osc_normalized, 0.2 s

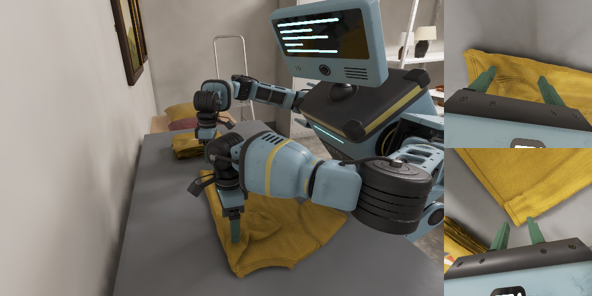R 581 -120 81, 4 0 -100, 32 95 1, 37. L 580 210 43, 1 1 -100, 1 -100 -1, 89. Base. Camera 675 707 483, -16 -90 -41, -98 20 -6

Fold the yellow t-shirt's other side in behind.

[-0.033, -0.004, 0.028, 0.005, 0.008, -0.085, 0.33, 0.008, 0.003, -0.060, -0.002, 0.002, -0.021, -0.61, 0.000, 0.000, 0.000]
